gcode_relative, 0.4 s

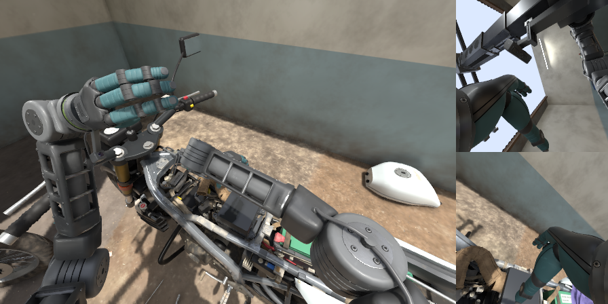R 634 70 920, 1 -13 -99, 84 -54 8, 96, tips 15 -13 123, 21 106 124, 4 106 125, -13 107 122. L 473 146 1287, 51 -86 2, 73 42 -55, 96, tips 15 13 123, 21 -106 124, 4 -106 125, -12 -107 122. Base. Camera 241 13 1423, 71 12 -70, 16 -99 0

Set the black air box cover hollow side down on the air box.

M2
